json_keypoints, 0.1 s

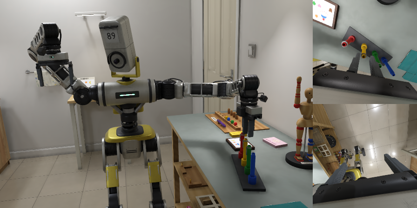R 282 -289 398, 0 0 -100, 0 -100 0, 110. L 446 478 160, 0 0 -100, 99 13 0, 29. Base. Camera 1418 -9 559, -96 11 -24, 13 99 -5
{"right": {"points": [281.9, -288.6, 517.7, 282.1, -223.6, 397.7, 281.9, -353.6, 397.7]}, "left": {"points": [445.8, 478.4, 279.7, 470.2, 481.5, 159.7, 422.0, 475.4, 159.6]}, "base": [0.0, 0.0, 0.000]}

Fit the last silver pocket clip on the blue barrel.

{"right": {"points": [281.9, -288.8, 517.6, 282.1, -223.8, 397.6, 281.9, -353.8, 397.6]}, "left": {"points": [394.2, 496.8, 278.0, 418.5, 500.4, 158.0, 370.4, 493.5, 158.0]}}
